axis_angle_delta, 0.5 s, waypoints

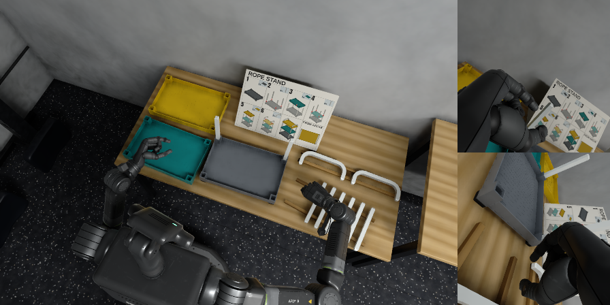R 554 -412 109, 46 1 -89, 23 96 14, 16, tips 15 25 124, 15 69 125, 6 43 74, -10 40 66, -21 39 59. L 473 171 319, 53 -82 -22, -85 -51 -13, 13, tips 15 -27 124, 15 -66 126, 6 -44 75, -10 -40 66, -22 -39 60. Base. Camera 53 -228 1437, 39 14 -91, 33 -94 0

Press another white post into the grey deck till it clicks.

right position: 0.2 -4.6 -3.6; rotation: -0.76 -0.64 0.13 13.3; gripper: 1.6; thumb: 0.1 0.0 0.0; index: 0.0 0.0 0.0; middle: 0.0 0.0 0.0; ring: 0.0 0.0 0.0; little: 0.0 0.0 -0.1
left position: 0.0 0.0 0.0; rotation: -0.15 -0.93 0.35 0.1; gripper: 1.2; thumb: 0.0 0.0 0.0; index: -0.1 0.0 -0.1; middle: 0.0 0.0 0.0; ring: 0.0 0.0 0.0; little: 0.0 -0.1 0.1
base: 0.0 0.0 0.0
